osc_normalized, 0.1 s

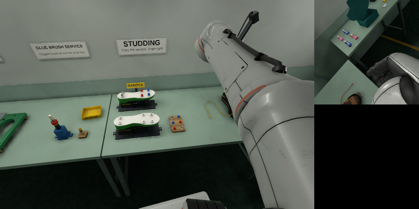R 431 -322 458, 66 -56 -51, -75 -49 -44, 136, tips 21 -15 175, 30 149 177, 6 149 178, -18 150 173, -40 147 146. Base. Camera 17 134 762, 73 -17 -66, -22 -97 0

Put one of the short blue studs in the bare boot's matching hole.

[0.013, 0.012, -0.001, 0.000, 0.000, 0.000, -1.00, 0.000, 0.000, 0.000, 0.000, 0.000, 0.000, 0.000, 0.000, 0.000, 0.000, 0.000, 0.000, 0.000, 0.000, 0.000, 0.105, 0.069, 0.000]
